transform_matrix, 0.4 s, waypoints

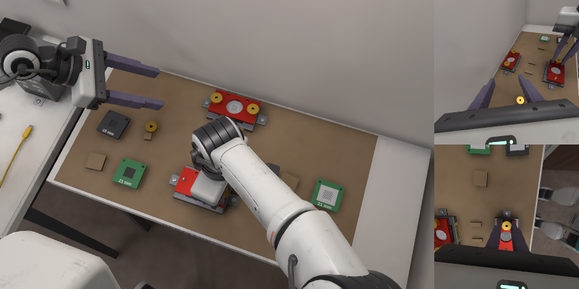R 437 34 45, -1 0 -100, -100 -7 1, 25. L 541 257 115, 49 -59 -64, -76 -64 0, 67. Camera 252 -98 844, 31 22 -92, 51 -86 -4
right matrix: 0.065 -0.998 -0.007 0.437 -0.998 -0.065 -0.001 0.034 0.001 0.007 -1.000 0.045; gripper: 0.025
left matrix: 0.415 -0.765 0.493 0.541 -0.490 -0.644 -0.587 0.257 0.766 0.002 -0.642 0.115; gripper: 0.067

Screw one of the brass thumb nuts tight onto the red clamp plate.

right matrix: 0.055 -0.998 -0.005 0.438 -0.998 -0.055 -0.001 0.034 0.001 0.005 -1.000 0.046; gripper: 0.035
